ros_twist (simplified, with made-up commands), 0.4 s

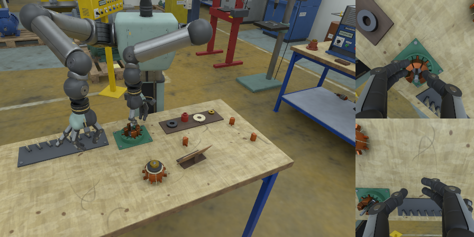R 583 -268 163, 0 -1 -100, 37 -93 1, 30, tips 0 -24 145, 23 22 146, 0 23 146, -23 102 130. L 389 -74 119, -4 5 -100, 86 -51 -6, 30, tips 0 25 144, 23 -19 146, 0 -23 146, -23 -89 139. Base. Camera 1311 -75 771, -80 17 -57, 17 98 5

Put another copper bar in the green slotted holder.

right_twist: {linear: {x: -0.056, y: 0.172, z: 0.045}, angular: {x: 0.01, y: 0.00, z: 0.02}}
right_gripper: {position: 0.029}
right_thumb: {thumb_x: 0.000, thumb_y: 0.000, thumb_z: 0.000}
right_index: {index_x: 0.000, index_y: 0.000, index_z: 0.000}
right_middle: {middle_x: 0.000, middle_y: 0.000, middle_z: 0.000}
right_ring: {ring_x: 0.000, ring_y: 0.000, ring_z: 0.000}
left_twist: {linear: {x: 0.034, y: 0.237, z: 0.059}, angular: {x: -0.02, y: -0.05, z: 0.31}}
left_gripper: {position: 0.029}
left_thumb: {thumb_x: 0.000, thumb_y: -0.004, thumb_z: 0.003}
left_index: {index_x: 0.000, index_y: -0.002, index_z: 0.002}
left_middle: {middle_x: 0.000, middle_y: 0.000, middle_z: 0.000}
left_ring: {ring_x: 0.000, ring_y: -0.019, ring_z: -0.016}
cmd_vel: {linear: {x: 0.000, y: 0.000}, angular: {z: 0.000}}
